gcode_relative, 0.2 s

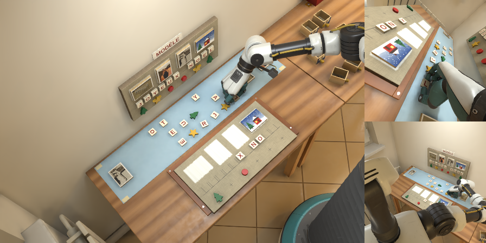R 382 -542 -1, 0 0 -100, 87 49 0, 10, tips 18 30 107, 18 67 108, 6 43 74, -10 40 66, -21 39 59. Base. Camera 623 213 1298, -2 -48 -88, -98 19 -8

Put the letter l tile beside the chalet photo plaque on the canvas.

G91 G1 X-0.4 Y0.7 Z1.2 A0.0 B0.0 C0.0 S9.1
M100 (thumb) 0.1 -2.0 0.1
